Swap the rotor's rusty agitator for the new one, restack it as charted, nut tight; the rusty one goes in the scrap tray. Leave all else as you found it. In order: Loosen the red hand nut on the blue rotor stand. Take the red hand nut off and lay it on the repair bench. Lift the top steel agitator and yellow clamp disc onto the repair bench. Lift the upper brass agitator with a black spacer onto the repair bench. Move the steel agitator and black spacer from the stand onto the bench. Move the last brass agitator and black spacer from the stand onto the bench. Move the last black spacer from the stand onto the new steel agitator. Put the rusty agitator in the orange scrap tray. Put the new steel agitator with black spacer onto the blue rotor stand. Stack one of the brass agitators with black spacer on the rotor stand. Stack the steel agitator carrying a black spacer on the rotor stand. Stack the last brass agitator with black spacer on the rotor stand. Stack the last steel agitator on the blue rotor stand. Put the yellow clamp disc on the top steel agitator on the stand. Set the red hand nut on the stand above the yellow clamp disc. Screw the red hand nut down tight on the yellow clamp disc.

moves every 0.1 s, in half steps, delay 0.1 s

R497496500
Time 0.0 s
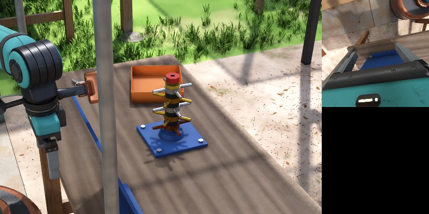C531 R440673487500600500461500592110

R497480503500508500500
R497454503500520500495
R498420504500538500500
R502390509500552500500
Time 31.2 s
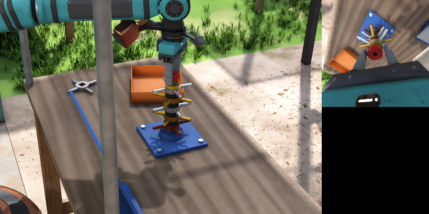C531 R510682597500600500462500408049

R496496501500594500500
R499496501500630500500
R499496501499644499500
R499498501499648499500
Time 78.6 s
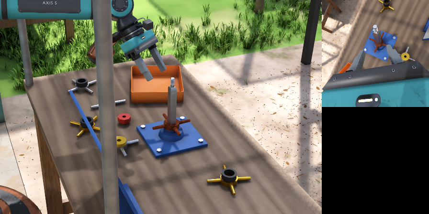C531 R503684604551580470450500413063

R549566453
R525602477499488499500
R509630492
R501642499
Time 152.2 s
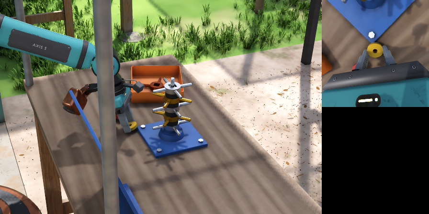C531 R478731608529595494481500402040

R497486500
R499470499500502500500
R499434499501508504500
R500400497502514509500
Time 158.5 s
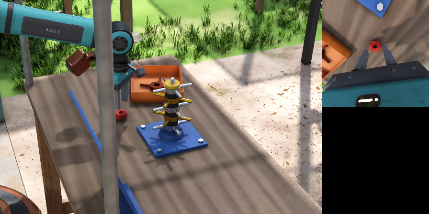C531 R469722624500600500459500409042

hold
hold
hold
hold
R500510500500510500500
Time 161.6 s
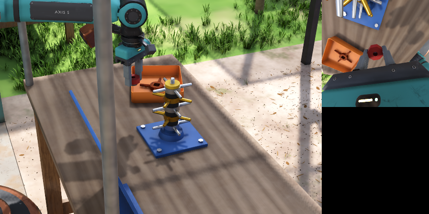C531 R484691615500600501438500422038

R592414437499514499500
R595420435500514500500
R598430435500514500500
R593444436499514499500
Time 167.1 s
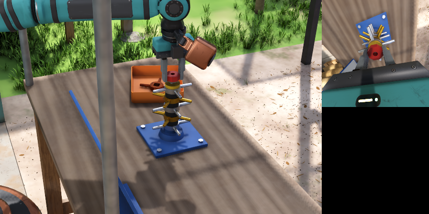C531 R510682597500600500600500507038

R497498500500650500500
R497498500500650500500
R497498500500646500500
R497498500500626500500
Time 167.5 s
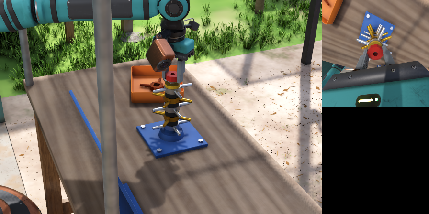C531 R510682597500600500565500424038

R499498501500600500500
R499498501500572500500
R499498501500548500511
R499498501500528500500
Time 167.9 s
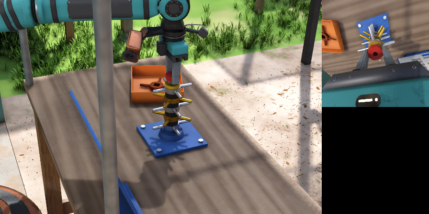C531 R510682597500600500526500403038

hold
hold
hold
hold
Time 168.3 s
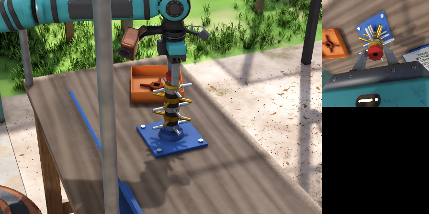C531 R510682597500600500517500402049

R496498501500454500500
R496498501500408500500
R496498501500370500500
R497496500500356500500
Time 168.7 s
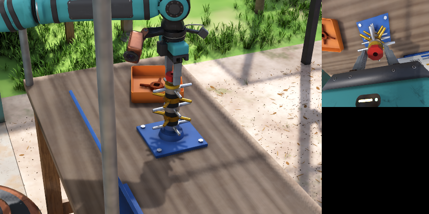C531 R510682597500600500561500421049

R497496500500352500500
R497496500500350500500
R496498501499350499500
R497498503500350497500
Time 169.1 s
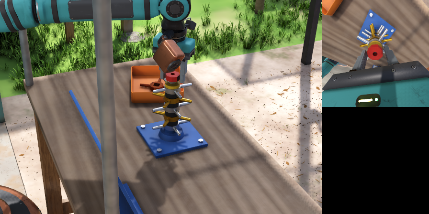C531 R510682597499600500598501481049

R497498503500350497500
R496496501501350499500
R497496500500350500500
R497496500500350500500
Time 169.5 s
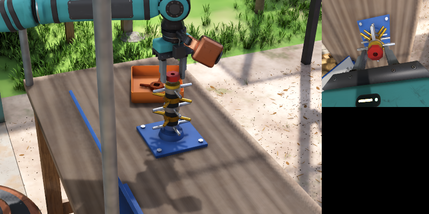C531 R510682597499600500580500560049

R499498501501350499500
R496498501501350499500
R496498501501350499500
R496496501501350499500
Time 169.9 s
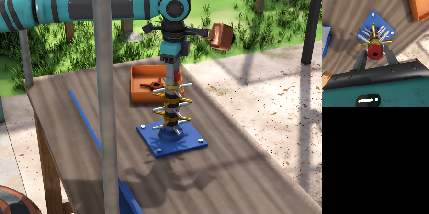C531 R510682597500600500509500600049

R499496501501350499500
R499496501500350500500
R497496500500350500500
R497498500500350500500
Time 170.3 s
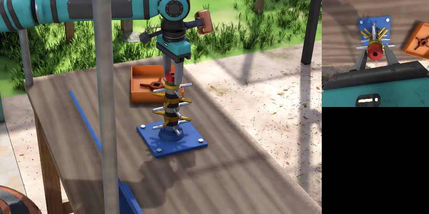C531 R510682597500600500432500573049

R497498500500350500500
R499498501500350500500
R499496501500350500500
R497496503500350500500
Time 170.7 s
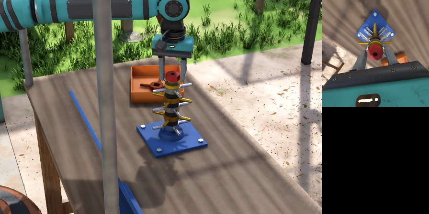C531 R510682597501600500401501488049

R496496501500350500500
R496498501499356501500
R497498500499384501500
R499498501499418501500
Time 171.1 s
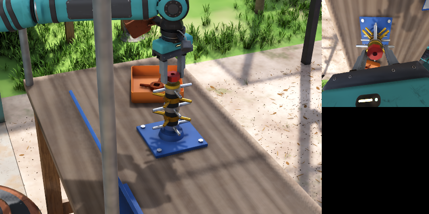C531 R510682597501600500431501428049

hold
R499496501500480500500
hold
R497498500500498500477
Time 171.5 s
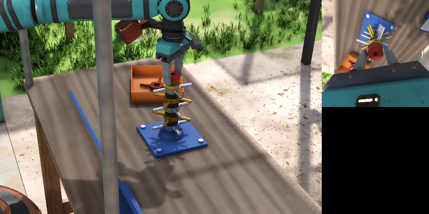C531 R510682597500600500446500416049

hold
R496498501
hold
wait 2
R496498501500546500500
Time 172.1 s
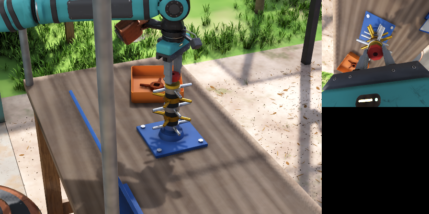C531 R510682597500600500446500416038

R496498501500592500500
R496498501500630500500
R496498501500644500500
R496498501500650500500
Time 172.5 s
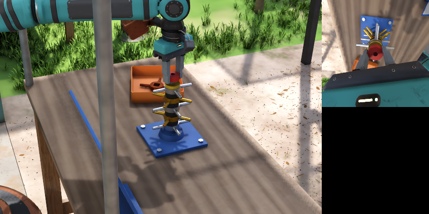C531 R510682597500600500414500450038

R496498501500652500500
R496498501500652500500
R496498501500652500500
R496498501500652500500
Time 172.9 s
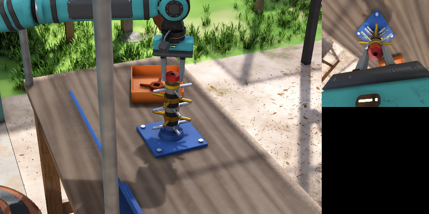C531 R510682597500600500408500540038

R496498501500652500500
R496498501500652500500
R496498501500652500500
R496498501500652500500
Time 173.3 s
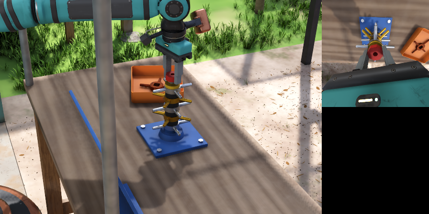C531 R510682597500600500458500591038

R496498501500652500500
R496498501500652500500
R496498501500652500500
R496498501500652500500
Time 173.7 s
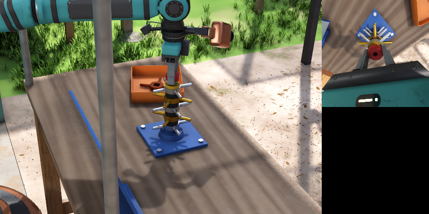C531 R510682597500600500549500587038

R496498501500652500500
R496498501500652500500
R496498501500652500500
R496498501500652500500
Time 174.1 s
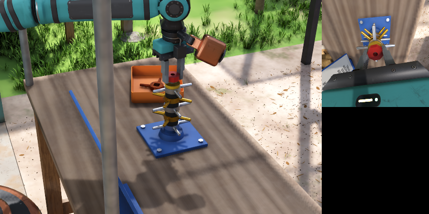C531 R510682597500600500598500522038

R496498501500652500500
R496498501500652500500
R496498501500652500500
R496498501500652500500
